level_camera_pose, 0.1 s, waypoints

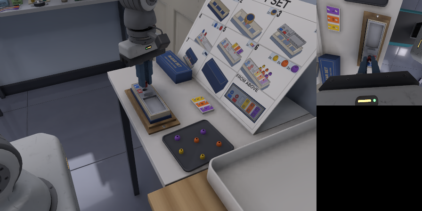R -44 349 532, 0 100 -1, -77 0 -64, 12. Camera 417, -1 64 77, 100 2 0
R489587383500600499423500436012

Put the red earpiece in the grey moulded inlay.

R488589383500600499421500439007
